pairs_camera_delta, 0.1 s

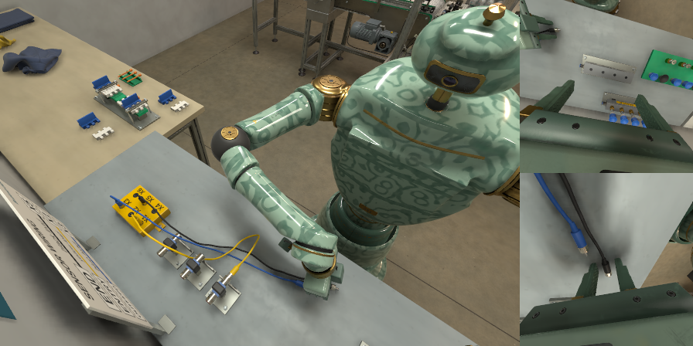R 163 271 616, 29 65 70, 37 -75 55, 31. L 286 279 306, 2 61 79, 79 48 -38, 110. Base. Camera 1531, -2 -61 -79

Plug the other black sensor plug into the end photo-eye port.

R: position x=+0 y=+1 z=+1 rotation rx=+0.3 ry=-0.3 rz=+0.3 grip=-31 | L: position x=+0 y=+0 z=+0 rotation rx=+0.0 ry=+0.0 rz=+0.0 | base forward=+0 left=+0 turn_left=+0.0
